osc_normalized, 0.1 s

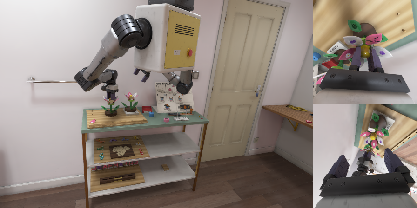R 408 -226 1024, 39 26 -88, -92 7 -38, 94. L 492 -21 870, 0 0 -100, 97 25 0, 22. Base. Camera -567 759 1280, 59 -74 -32, -76 -64 8

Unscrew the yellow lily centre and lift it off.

[0.000, 0.000, 0.000, 0.000, 0.000, 0.000, -1.00, 0.004, -0.003, 0.013, 0.000, 0.000, 0.000, 1.00, 0.000, 0.000, 0.000]
